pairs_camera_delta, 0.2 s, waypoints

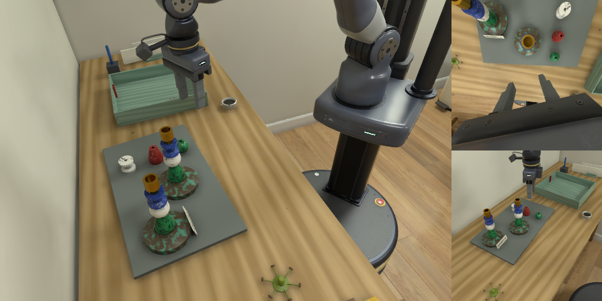R -80 -122 733, 6 75 66, -70 -45 56, 50. Base. Camera 663, -6 -74 -66

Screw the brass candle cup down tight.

done
